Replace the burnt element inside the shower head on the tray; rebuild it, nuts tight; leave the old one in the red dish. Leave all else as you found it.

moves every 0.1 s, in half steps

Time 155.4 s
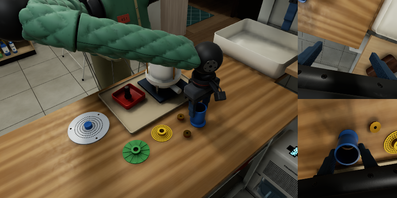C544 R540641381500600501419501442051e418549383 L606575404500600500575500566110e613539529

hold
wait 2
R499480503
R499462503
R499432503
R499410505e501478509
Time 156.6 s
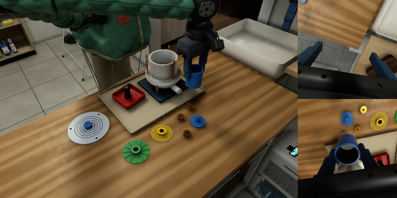C544 R533605392501600501419501442051e408535390 L606575404500600500575500566110e613539529

R451430593e467472520
R450446598e468476517
R447458602e467482515
R445470606e469484514
R443480607e472486515
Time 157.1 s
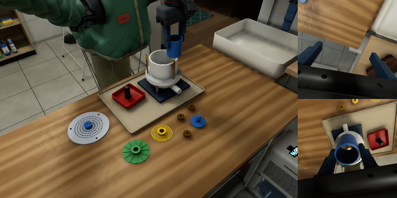C544 R519593417501600500419501442051e396528396 L606575404500600500575500566110e613539529

R451492593e480492510
R462508572e490500503
R479524543e504506495
R492538521e513514487
R498562508e521524480
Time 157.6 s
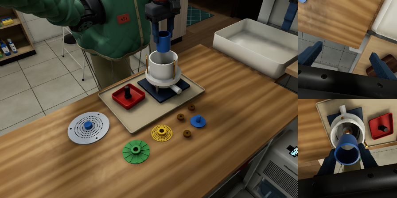C544 R513599430500600501419501442051e391527398 L606575404500600500575500566110e613539529

R499584503e525530476
R499596503e530534472
R499594503e533534473
R500578504e529530478
R500550504e523524484
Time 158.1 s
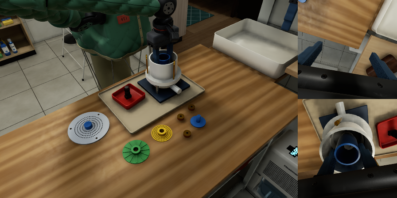C544 R513622430500600501419501442051e396533392 L606575403500600500575500566110e613539529

R500522504
R499504503
hold
hold
R501512502
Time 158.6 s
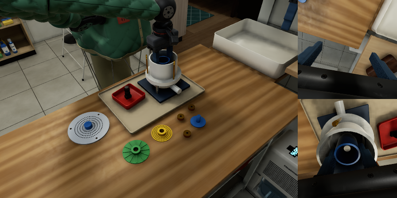C544 R512624430501600501419501442051e397535392 L606575404500600500575500566110e613539529

R501526502
R499528503
R499518503
R499508503
hold
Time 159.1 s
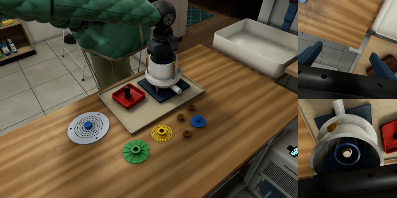C544 R512630430500600501419501442051e399536391 L606575404500600500575500566110e613539529

hold
hold
R499498503500500500511
hold
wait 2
R502494503
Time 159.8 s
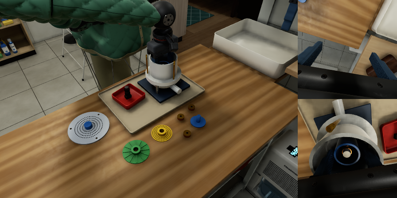C544 R512630430500600501419501442062e398536391 L606575404500600500575500566110e613539529

R502478503e505504497
R499458503e498498501
R499430503e492486510
R499410503e489478516
R502408503e490478515
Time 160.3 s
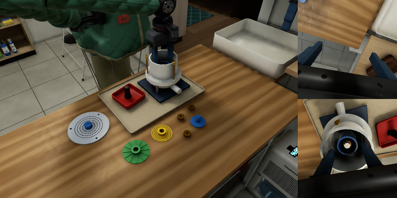C544 R512617430501600501419501442062e395532393 L606575404500600500575500566110e613539529

R503420501e496482512
R507442489e503490505
R516458472e511498498
R531472446e523506491 L501498502
R543484425e536512485
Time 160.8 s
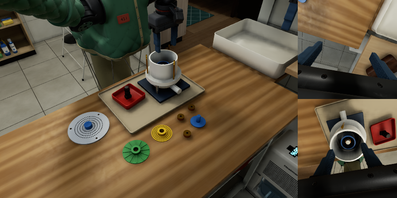C544 R516603424501600501419501442062e394529395 L606575404500600500575500566110e613539529

R552498408e544518480
R555512401e549524477
R552526401e555528476
R550538405497500499500e558532477
R548552410e560536475
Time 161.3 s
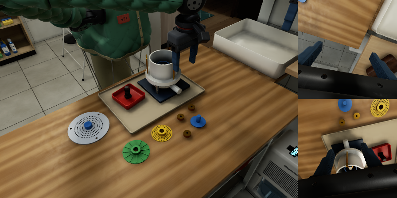C544 R529608398500600501419501442062e404534391 L606575403500600500575500566110e613539529

R545566417e561542473
R539578430e561546473
R533588443e556550473
R524594458e548552476
R516590472e543548479
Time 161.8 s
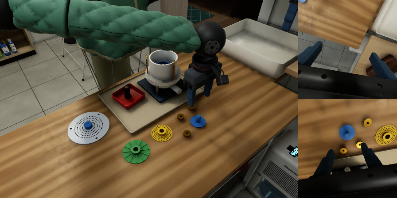C544 R539629380500600501419501442062e415545385 L607575403500600500575500566110e613539529

R507570489e533536485
R503546498e525530487
R499522503
hold
R499498503
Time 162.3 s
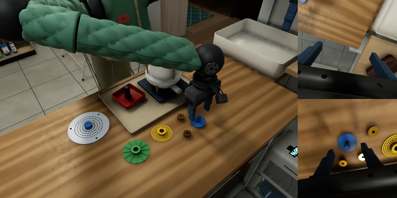C544 R540641378501600501419501442062e418549383 L606575404500600500575500566110e613539529

hold
R502500503500500500481
R502514503
R500528504
R499530503
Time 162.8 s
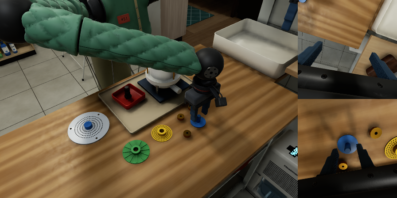C544 R540645378500600501419501442043e419550382 L606575404500600500575500566110e613539529

R499524503
R499512503
hold
hold
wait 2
R501496502500500500465
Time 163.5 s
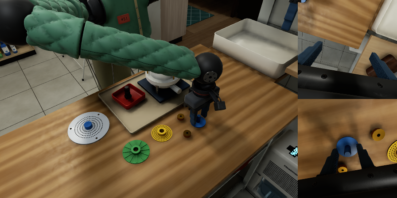C544 R540648378501600501419501442043e420551382 L606575404500600500575500566110e613539529

hold
hold
hold
hold
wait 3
R499480503
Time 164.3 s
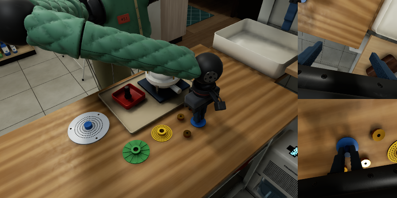C544 R540648378501600501419501442014e420551382 L606575404500600500575500566110e613539529

R499460503e507500500
R499430505e500488504
R497408507e499478510
R491386520e490464515
R482382536e485462518
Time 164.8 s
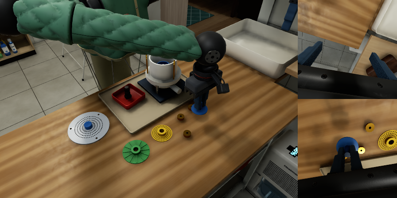C544 R539630380501600501419501442014e415544385 L606575403500600500575500566110e613539529

R473390556e479462520
R463402571e472464519
R456416585e467466520
R450430595e466472518
R446444605e466476518
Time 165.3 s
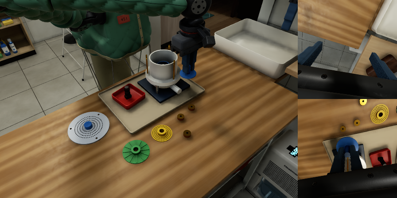C544 R529606398501600500419501442014e403533391 L606575404500600500575500566110e613539529

R444456609e468478517
R444470609e472484515
R445480606e475488513
R454492591e484492508
R463502571e493496504
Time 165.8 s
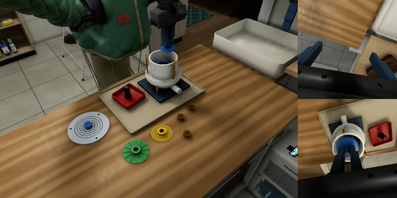C544 R515599424501600500419501442014e393528397 L606575404500600500575500566110e613539529

R479516543e505504497
R493530519e513512490
R500554507e522522482
R500572504e526528477
R499568503e523526479
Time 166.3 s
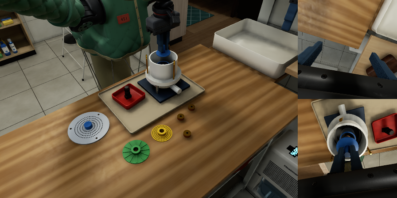C544 R513610430500600501419501442014e394530395 L607575403500600500575500566110e613539529

R499548503e521520485
R499524503e517514490
R500506504e514508492
Re510506494
hold
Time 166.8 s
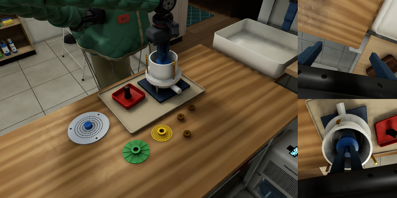C544 R513617430501600501419501442014e395532393 L606575404500600500575500566110e613539529

R499498503
R499506503
R500514504
R502514503
R502510503
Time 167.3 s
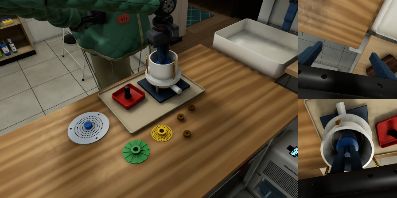C544 R513620430501600501419501442014e396533393 L606575403500600500575500566110e613539529

R499506503
R499504503
hold
hold
hold
R499500503500500500537
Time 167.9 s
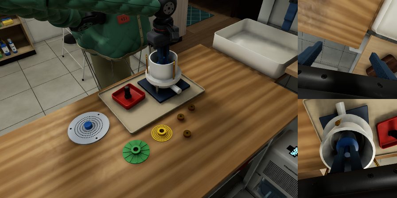C544 R513621430500600501419501442014e396533393 L606575404500600500575500566110e613539529

hold
hold
hold
hold
hold
R500486504
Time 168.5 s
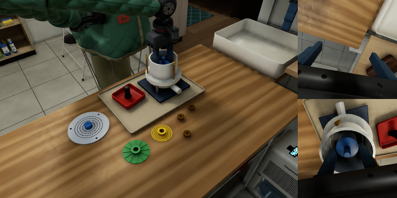C544 R513621430500600501419501442051e396533392 L606575404500600500575500566110e613539529

R500466504e503500501
R501446502e498494504
R500432500e494488509
R497434490e491490508
R489450474e482504501
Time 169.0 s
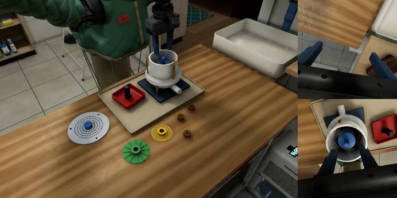C544 R512607428501600501419501442051e393530395 L606575404500600500575500566110e613539529

R481466446e469520495
R472484414e458536488
R464498393e453548484
R460510384e453552484
R461522386e461552486
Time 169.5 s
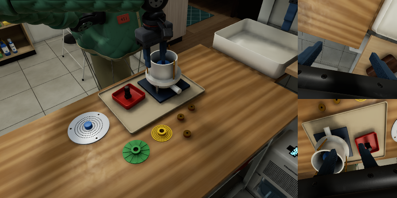C544 R504607403501600501419501442051e379539393 L606575403500600500575500566110e613539529

R462528387e468550486
R462534390e473548486
R462542390e477548486
R464548393e485544486
R464556393e492542486
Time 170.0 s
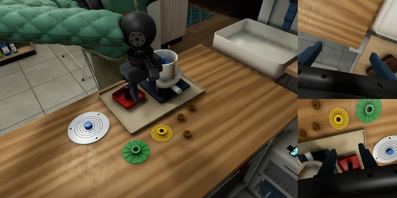C544 R494618373501600501419501442051e369552391 L606575404500600500575500566110e613539529

R466564401e498542485
R469574406e504540484
R473582420e511524487
R480586440e523506488
R485580460e525508487
